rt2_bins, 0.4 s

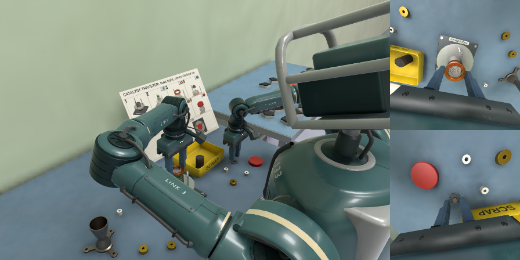R 426 -296 31, 0 0 -100, 0 100 0, 24. L 462 -4 129, 0 0 -100, -1 100 0, 48. Base. Camera -29 497 672, 55 -67 -50, -77 -64 0

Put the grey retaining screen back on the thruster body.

0 128 128 123 128 128 128 200 128 128 121 128 128 128 167 128 128 128
